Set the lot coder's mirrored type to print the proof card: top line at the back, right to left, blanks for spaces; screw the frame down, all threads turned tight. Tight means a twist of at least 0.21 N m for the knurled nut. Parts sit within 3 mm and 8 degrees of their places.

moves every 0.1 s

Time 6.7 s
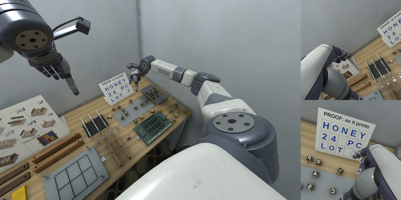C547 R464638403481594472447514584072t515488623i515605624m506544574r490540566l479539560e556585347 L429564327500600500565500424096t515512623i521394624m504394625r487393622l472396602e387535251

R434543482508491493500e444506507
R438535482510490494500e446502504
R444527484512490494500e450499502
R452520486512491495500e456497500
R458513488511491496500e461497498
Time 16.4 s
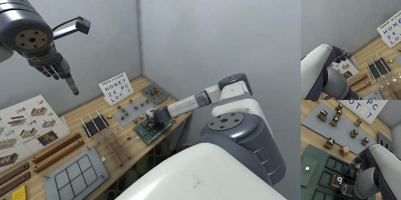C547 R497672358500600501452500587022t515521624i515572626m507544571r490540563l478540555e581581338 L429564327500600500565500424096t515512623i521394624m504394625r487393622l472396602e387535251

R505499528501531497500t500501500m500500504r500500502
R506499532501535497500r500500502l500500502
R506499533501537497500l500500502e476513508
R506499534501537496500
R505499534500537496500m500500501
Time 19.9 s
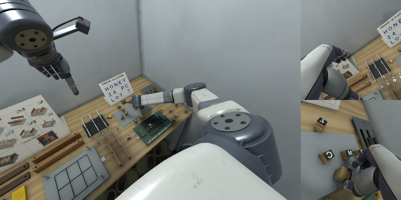C547 R482679389511599499509500600005t515531624i517558626m507544566r491541558l479539553e549596344 L429564327500600500565500424096t515512623i521394624m504394625r487393622l472396602e387535251

R498505500
hold
Ri501484494m500501498r499501499l500501499
hold
hold
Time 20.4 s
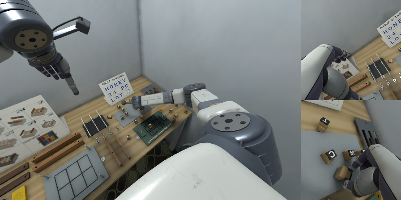C547 R482680390510599500508499600006t516531624i516558626m507545563r490542556l478541551e548597344 L429564327500600500565500424096t515512623i521394624m504394625r487393622l472396602e387535251

R500500500i503485494r500502499
R500501500
R501504500500501500500
R502505500500502501500
R501506500
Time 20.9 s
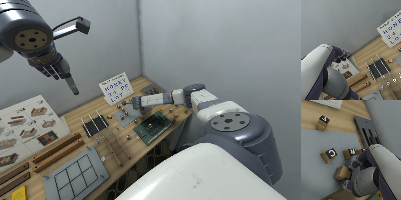C547 R482681390510599500509499600006t516531624i517558626m507545563r490543556l478541551e548597343 L429564327500600500565500424096t515512623i521394624m504394625r487393622l472396602e387535251

R501506501
R500506500
R500505500
hold
hold
R500500500
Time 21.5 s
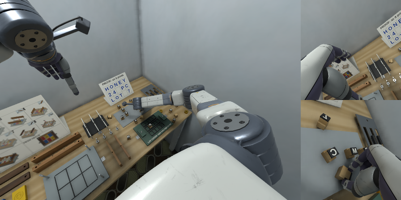C547 R482683390510600500510499599006t516531624i517558626m507545563r490543556l478541551e547598343 L429564327500600500565500424096t515512623i521394624m504394625r487393622l472396602e387535251

hold
hold
hold
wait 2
Rt501507498i501492497
Rt500501500i500499500
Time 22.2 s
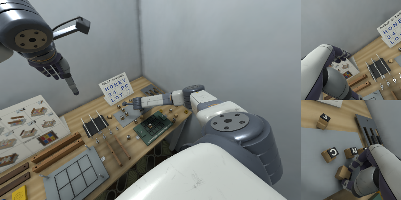C547 R483683390510600500510499599006t516530624i517559626m507545563r490543556l478541551e547598343 L429564327500600500565500424096t515512623i521394624m504394625r487393622l472396602e387535251

Rt500498500i500502500
Rt500496500i500504500
Rt500490500i500513499m500500502r500499502l500499501
Rt499489500i499514499m500497504r500500504l501497503
Rt499495500i499509500m500498508r500499504l501498505
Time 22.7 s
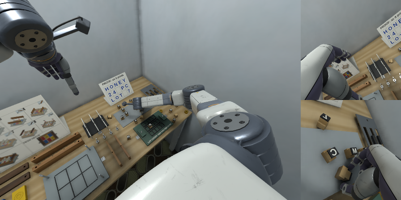C547 R483683390510600500510499599022t516520624i516572625m507543565r490543558l479539553e547598343 L429564327500600500565500424096t515512623i521394624m504394625r487393622l472396602e387535251

Rm500499507r500498507l500499503
Ri499499500m500501506r500498505l500500502
R500499500m499501504r500500503l500500504
R500497500r500500502l500501503
R500493500l500501503
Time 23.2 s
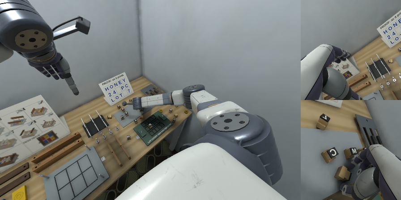C547 R483683390510600500510499599022t515521624i515572625m506543573r490541564l478539558e548598343 L429564327500600500565500424096t515512623i521394624m504394625r487393622l472396602e387535251

R500486500500500502500m500500501l501500502
R501477500500500506500r500499501
R503474500501500513500
R505480500502499522500
R506490500502499531500
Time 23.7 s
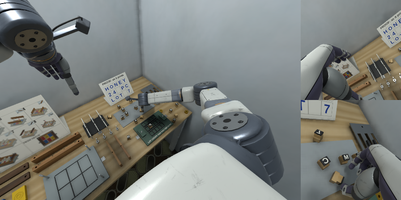C547 R483673390492600501510499600022t515521624i515572625m506543574r490540566l479539560e559594343 L429564327500600500565500424096t515512623i521394624m504394625r487393622l472396602e387535251

R507497500502499538500
R506503500502499539500
R505509499502499537500
R504513499501499529500
R504515499501499520500
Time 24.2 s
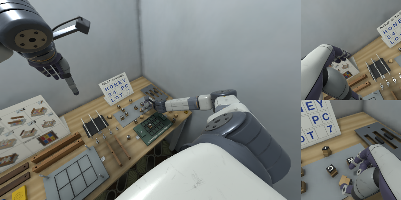C547 R483675390435576504508502600022t515521624i515572625m506543574r490540566l479539560e576596333 L429564327500600500565500424096t515512623i521394624m504394625r487393622l472396602e387535251

R502513499500500511500e503518486
R501510499500500505500e500510493
hold
hold
R500501500
